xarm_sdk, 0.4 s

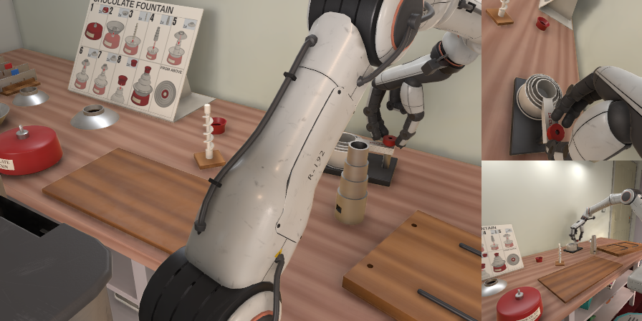R 722 0 97, 1 -1 -100, 37 93 -1, 32, tips 22 40 176, 34 93 178, 9 93 178, -14 57 94, -30 55 84. Base. Camera -211 -209 553, 73 46 -50, 53 -85 0
arm.set_servo_cartesian([721.5, -0.2, 97.1, -179.7, 1.0, 158.1])
arm.set_gripper_position(197)
arm.move_thumb(21.7, 40.1, 176.3)
arm.move_index(34.2, 92.9, 178.2)
arm.move_middle(9.1, 93.2, 177.8)
arm.move_ring(-13.8, 57.0, 94.1)
arm.move_little(-30.2, 55.3, 84.5)
base.move(0.0, 0.0, 0.0)

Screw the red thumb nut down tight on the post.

arm.set_servo_cartesian([721.1, -1.3, 96.7, -180.0, -0.2, 187.6])
arm.set_gripper_position(139)
arm.move_thumb(21.6, 44.1, 176.3)
arm.move_index(33.2, 86.9, 178.2)
arm.move_middle(9.1, 88.2, 177.8)
arm.move_ring(-13.9, 56.9, 93.2)
arm.move_little(-29.9, 55.4, 84.1)
